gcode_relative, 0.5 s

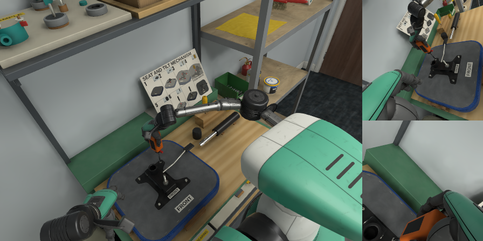R 604 26 257, -1 -2 -100, 98 18 -1, 35, tips 17 17 124, 23 68 125, 5 68 124, -11 67 122, -28 86 110. L 341 338 419, 1 0 -100, -70 71 -1, 96, tips 15 12 123, 21 -106 124, 4 -106 125, -13 -107 122, -28 -104 102. Base. Camera -8 368 1027, 55 -46 -69, -69 -72 -8

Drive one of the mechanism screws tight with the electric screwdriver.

T1 G91 G1 X-0.1 Y-0.2 Z-1.1 A0.0 B0.0 C0.0 S20.0
